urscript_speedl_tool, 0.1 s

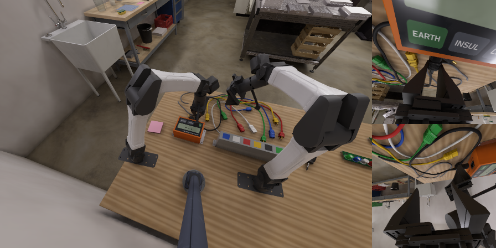R 233 484 478, -61 72 33, -42 6 -91, 75. L 68 586 439, 8 96 26, -95 0 30, 25. Camera 632, 0 84 55, 100 0 0

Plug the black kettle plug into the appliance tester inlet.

speedl(in_tool([0.000, 0.000, 0.000, 0.00, 0.00, 0.00]), a=5) # right
rq_move(0) # right
speedl(in_tool([0.019, -0.006, -0.006, 0.00, 0.00, 0.00]), a=5) # left
rq_move(204) # left
